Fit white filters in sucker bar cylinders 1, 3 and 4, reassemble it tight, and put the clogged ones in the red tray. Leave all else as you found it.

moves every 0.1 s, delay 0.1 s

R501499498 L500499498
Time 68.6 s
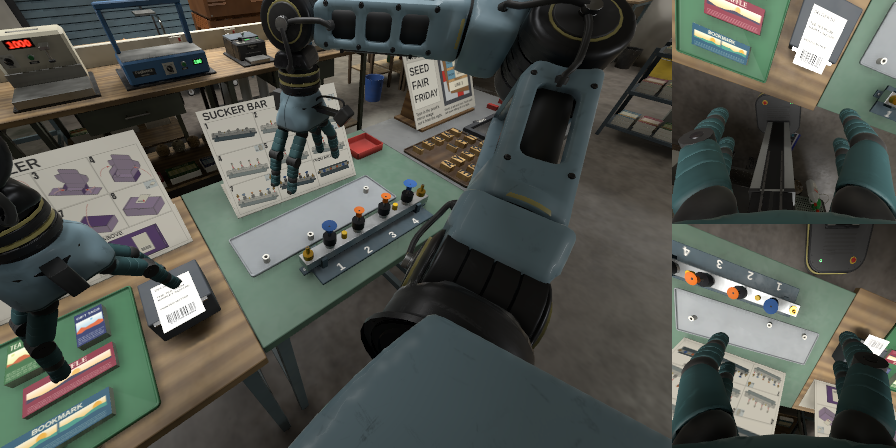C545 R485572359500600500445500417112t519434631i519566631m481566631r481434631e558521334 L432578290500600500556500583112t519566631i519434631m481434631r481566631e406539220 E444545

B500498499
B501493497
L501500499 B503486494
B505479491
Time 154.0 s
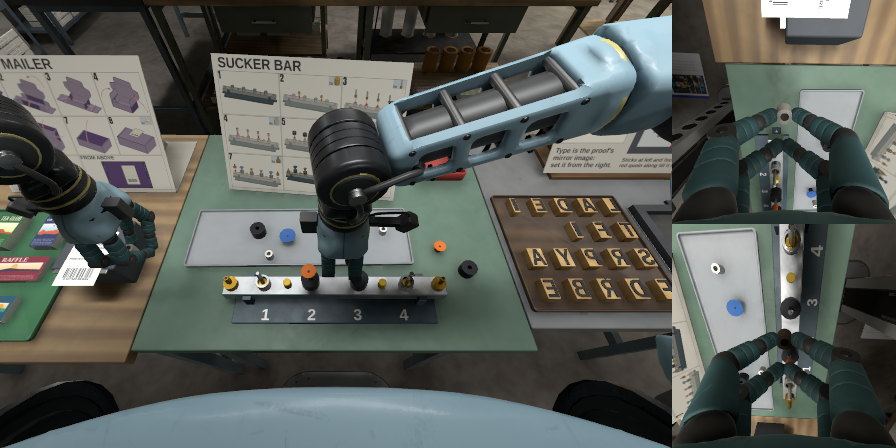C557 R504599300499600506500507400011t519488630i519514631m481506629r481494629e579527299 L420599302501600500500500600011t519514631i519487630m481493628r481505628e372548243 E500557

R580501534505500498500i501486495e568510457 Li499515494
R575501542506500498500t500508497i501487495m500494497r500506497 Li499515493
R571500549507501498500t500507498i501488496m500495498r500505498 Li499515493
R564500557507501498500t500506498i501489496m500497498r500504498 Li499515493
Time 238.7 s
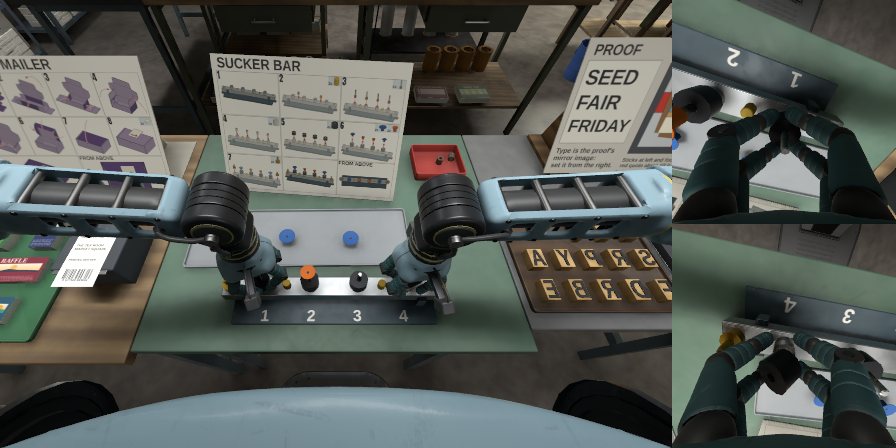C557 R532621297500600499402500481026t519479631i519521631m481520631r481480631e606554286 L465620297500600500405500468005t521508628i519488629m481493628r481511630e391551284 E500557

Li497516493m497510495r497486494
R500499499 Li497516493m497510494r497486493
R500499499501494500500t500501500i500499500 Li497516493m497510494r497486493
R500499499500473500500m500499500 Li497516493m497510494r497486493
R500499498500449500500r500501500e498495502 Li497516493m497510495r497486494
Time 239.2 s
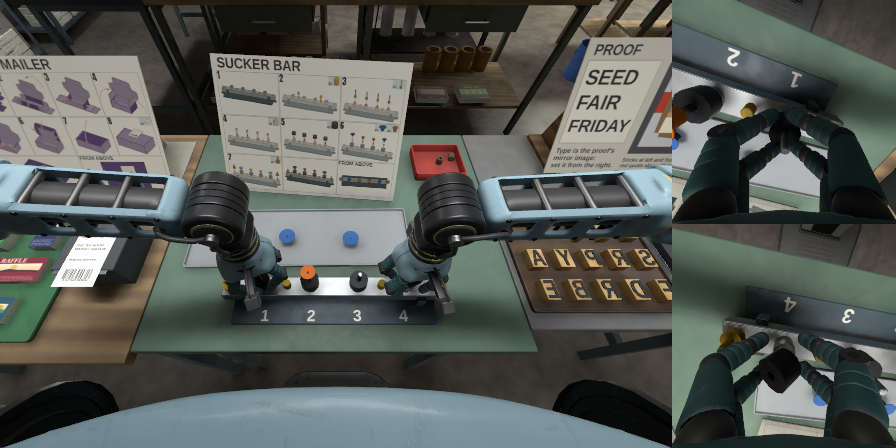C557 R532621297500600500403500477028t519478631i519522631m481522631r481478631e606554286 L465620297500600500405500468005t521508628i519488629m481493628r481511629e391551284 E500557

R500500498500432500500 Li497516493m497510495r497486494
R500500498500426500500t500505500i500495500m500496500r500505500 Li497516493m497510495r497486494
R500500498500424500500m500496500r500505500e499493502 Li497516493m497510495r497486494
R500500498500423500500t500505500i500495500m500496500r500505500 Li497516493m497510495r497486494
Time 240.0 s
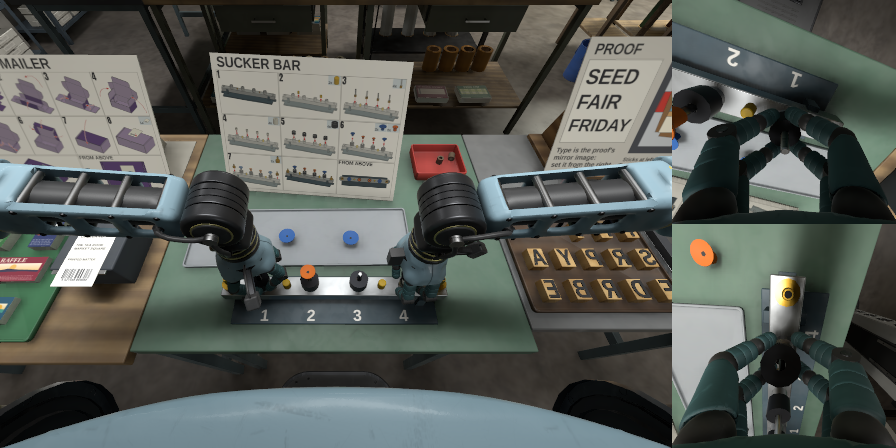C557 R532620297500600500524500403012t519486631i519514631m481515631r481485631e606550287 L465620297500600500405500468005t521508628i519488629m481493628r481511630e391551284 E500557

R500500498500559500500t500501500i500499500m500499500r500501500 Li497516493m497510494r497486493
R500500498501572500500t500504499i500493498m500495499r500506498 Li497516493m497510495r497486494
R500500498501576500500t500506497i500490496m500491496r500510496 Li497516493m497510495r497486494
R500499498501577500500t500499501i500502501m500500501r500499501e501505499 Li497516493m497510495r497486494
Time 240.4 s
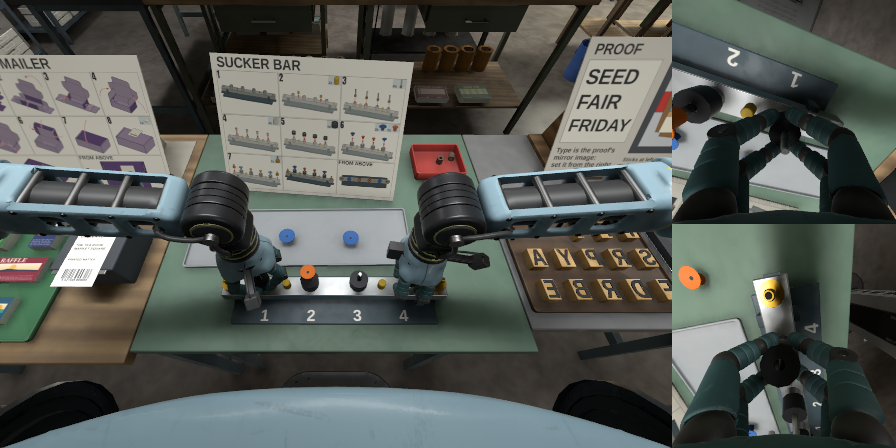C557 R532621297500600500474500404007t519488631i519511630m481513630r481488630e606551287 L465620297500600500405500468005t521508628i519488629m481493628r481511629e391551284 E500557

R500499499500577500500r500496502 Li497516493m497510495r497486494
R500500499500571500500t500496502r500493503 Li497516493m497510495r497486494
R500500499500550500500m500503501 Li497516493m497510495r497486494
Li497516493m497510495r497486494
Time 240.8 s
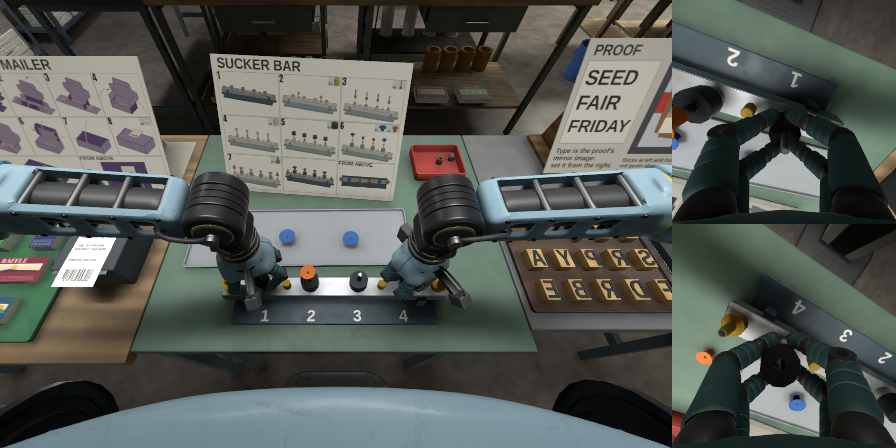C557 R531621297500600500406500467008t519488631i519512631m481512631r481488631e606554286 L465621297500600500405500468005t521508628i519488629m481493628r481511630e391551285 E500557

Li497516493m497510494r497486493
Li497516493m497510494r497486493
Li497516493m497510495r497486494
Li497516493m497510495r497486494
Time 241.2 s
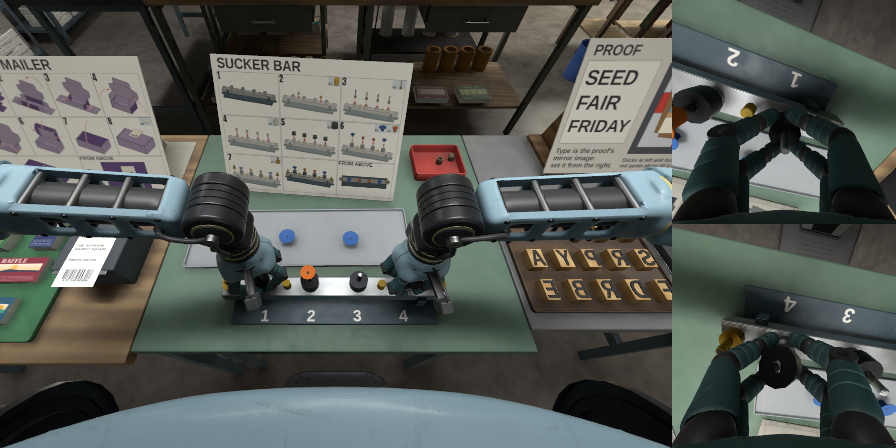C557 R531621297500600500402500481009t519487631i519513631m481513631r481487631e606555286 L465621297500600500405500468005t521508628i519488629m481493628r481511629e391551284 E500557

Li497516493m497510495r497486494
R501499498t500490500i500510500m500509500r500491500 Li497516493m497510495r497486494
R501498498 Li497516493m497510495r497486494
Rm500508500 Li497516493m497510495r497486494
Li497516493m497510495r497486494
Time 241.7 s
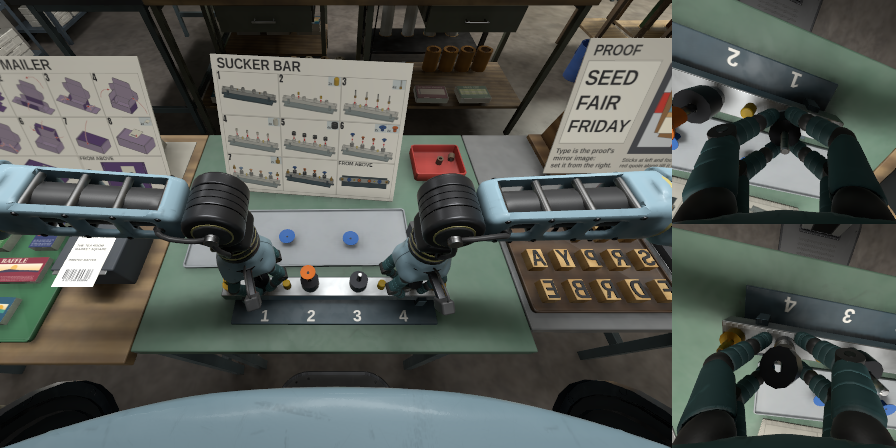C557 R532621297500600500402500481025t519479631i519520631m481520631r481480631e606555286 L465621297500600500405500468005t521508628i519488629m481493628r481511630e391551285 E500557

Li497516493m497510494r497486493
Rr500499500 Li497516493m497510494r497486493
R500499498500487500500t500501500i500499500m500499500r500501500e500497501 Li497516493m497510495r497486494
R500499498500463500500 Li497516493m497510495r497486494
R500500498500441500500r500501500e499494502 Li497516493m497510495r497486494
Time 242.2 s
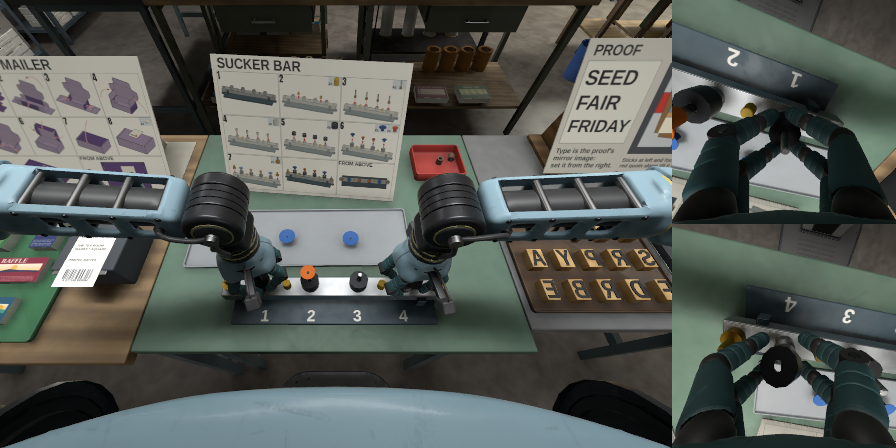C557 R532621297500600500403500478029t519477631i519522631m481522631r481478631e606554286 L465621297500600500405500468005t521508628i519488629m481493628r481511630e391551284 E500557

R500500498500429500500 Li497516493m497510495r497486494
R500500498500425500500t500505500i500495500m500495500r500505500 Li497516493m497510495r497486494
R500499499500423500500e499493502 Li497516493m497510495r497486494
R500500498500423500500t500505500i500495500m500495500r500506500 Li497516493m497510494r497486493
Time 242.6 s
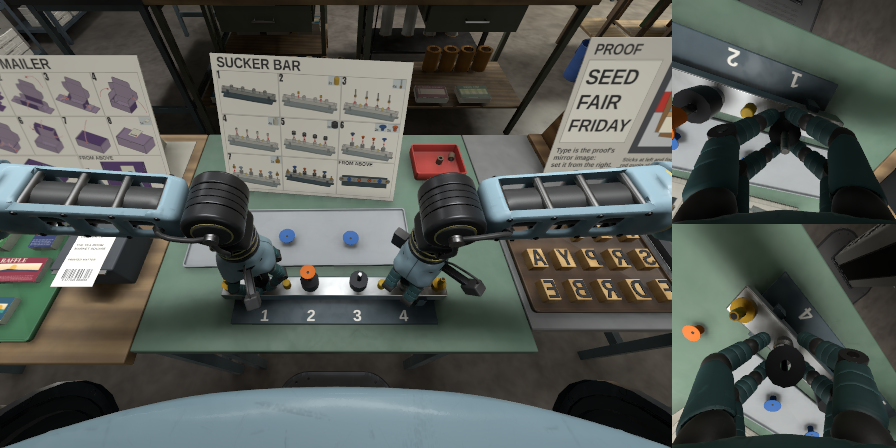C557 R532620297500600500443500418026t519479631i519521631m481521631r481479631e606552286 L465620297500600500405500468005t521508628i519488629m481493628r481511630e391551284 E500557

R500500498500423500500t500505500i500495500m500495500r500505500 Li497516493m497510494r497486493
R500500498500450500500t500503499i500496499m500497499r500504499 Li497516493m497510495r497486494
R500499498500497500500t500507497i500489496m500490496r500510496e499498501 Li497516493m497510495r497486494
R500499498501541500500t500503499i500496499m500497499r500504499e500501500 Lt499495498i497516493m497510495r497486494
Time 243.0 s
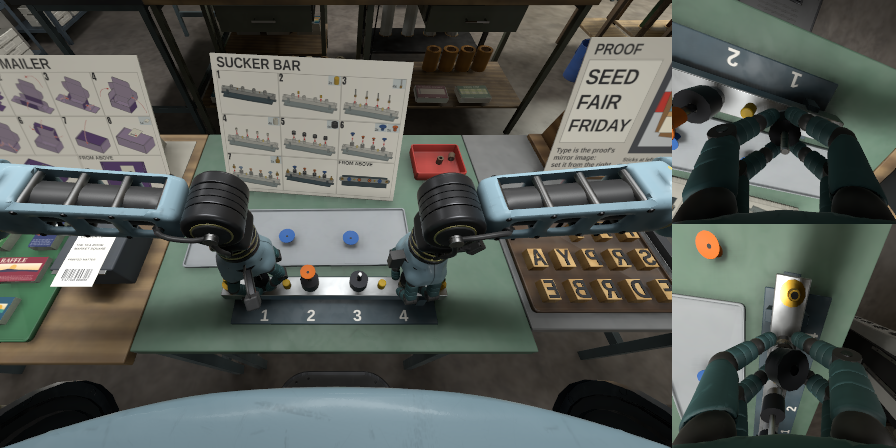C557 R532621297500600500525500403012t519486631i519514631m481514631r481486631e606550287 L465620297500600500405500468005t521508628i519488629m481493628r481511630e391551284 E500557

R500499498501566500500t500506498i500491496m500491497r500510496 Li497516493m497510495r497486494
R500500498501575500500t500509497i500487494m500487494r500514494 Li497516493m497510494r497486493
R500500499500577500500t500510496i500485493m500485493r500515493e502505499 Li497516493m497510494r497486493
R500500499500577500500t500495502i500507503m500506503r500493503 Li497515493m497510495r497487494
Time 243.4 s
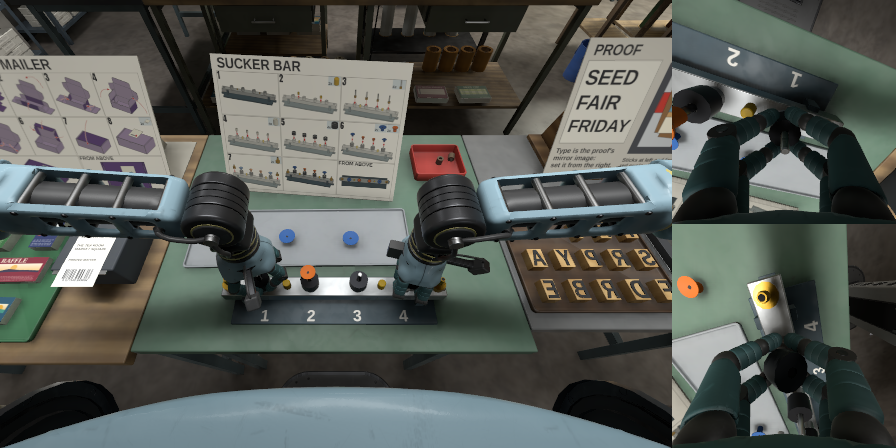C557 R532621297500600500465500406000t519492629i519506628m481507628r481494628e606552286 L465620297500600500405500468004t521508628i519488629m481493628r481511630e391551284 E500557

R500500498500577500500t500494503i500508504 Li497515493m497509495r497487494
R500500498500564500500i500508504r500492503 Li497515493m497509495r497487494
R500499498500540500500r500495502 Li497515493m497509495r497487494
Lt498496498i497515493m497509495r497487494
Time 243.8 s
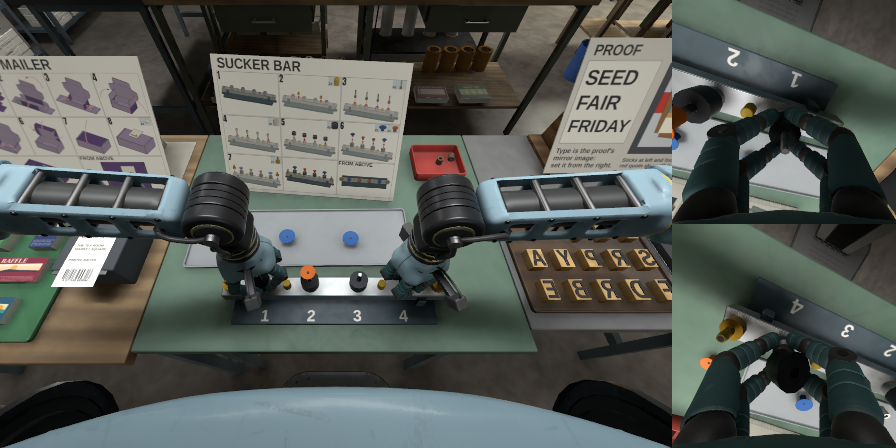C557 R532621297500600500406500466007t519488631i519511630m481512630r481489630e606554286 L465621297500600500405500468004t521508628i519488629m481493628r481511629e391551284 E500557

Ri500501500 Li497515493m497509495r497487494
Li497515493m497509495r497487494
Li497515493m497509495r497487494
Lt498495498i497515493m497510495r497487494
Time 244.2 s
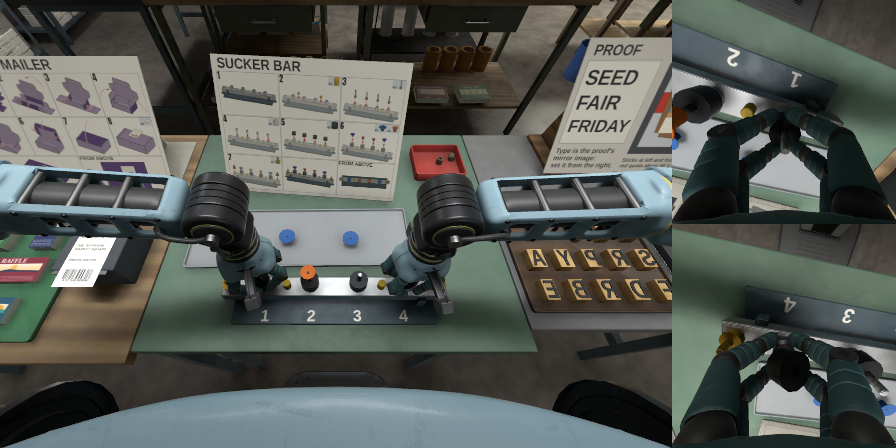C557 R532621297500600499402500481010t519487631i519513631m481513631r481487631e606555286 L465621297500600500405500468005t521508628i519488629m481493628r481511630e391551284 E500557

Rt500494500i500506500m500506500r500494500 Li497515493m497510495r497487494
Rt500490500i500509500m500510500r500490500 Li497515493m497510495r497487494
R500498498 Li497515493m497510494r497487494
Li497515493m497509494r497487494
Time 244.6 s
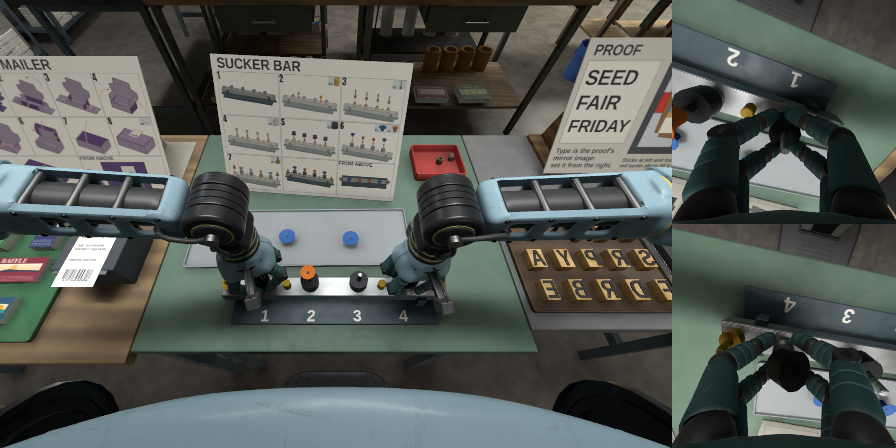C557 R532621297500600499402500481022t519481631i519519631m481519631r481481631e606555286 L465621297500600500405500468005t521508628i519488629m481493628r481511630e391551284 E500557

Ri500503500r500498500 Lt499496498i497515494m497509495r497488495
Li497514494m497509496r497488495
R500500499501496500500t500501500i500499500m500499500r500501500 Li497514494m497509496r497488495
R500500499501475500500i500499500m500499500e501495501 Lt498496498i497514494m497509496r497488495
